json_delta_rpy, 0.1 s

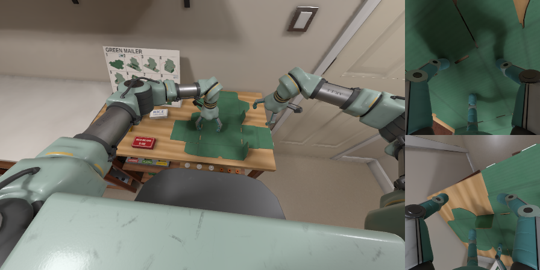R 589 -259 961, 34 -4 -94, -54 81 -23, 100, tips 0 -58 147, 50 29 147, -50 29 147. L 550 21 867, -1 0 -100, 100 0 -1, 96, tips 0 56 147, 49 -28 147, -49 -28 146. Base. Head 6 56. Camera 94 6 1458, 55 6 -84, 11 -99 0

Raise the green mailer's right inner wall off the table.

{"right": {"position": {"x": -6.8, "y": -13.6, "z": -11.2}}}
